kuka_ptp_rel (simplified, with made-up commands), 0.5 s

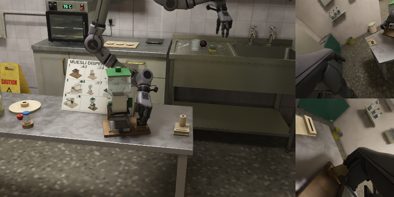R joints -23 3 78 -45 -67 89, 190 -411 75, -29 -15 -95, 33 -94 5, 20, tips 15 30 124, 22 65 125, 5 64 125, -11 41 62, -27 39 56. L joints 57 -4 50 35 -95 -68, 666 118 420, -1 -2 -100, -20 98 -2, 96, tips 15 12 123, 26 -102 126, 5 -106 125, -11 -40 66, -27 -38 60. Torso joints 707. Base. Camera 209 -1749 756, 1 92 -39, 100 1 3

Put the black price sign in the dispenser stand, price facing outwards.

R: PTP_REL {A1 -0.30, A2 -0.06, A3 1.87, A4 0.40, A5 -1.12, A6 -1.17}
R: GRIP(20.1)
R: SET_thumb({thumb_x -0.1, thumb_y -0.3, thumb_z 1.0})
R: SET_ring({ring_x 0.0, ring_y 0.1, ring_z 1.2})
R: SET_little({little_x 0.1, little_y -0.2, little_z 0.9})
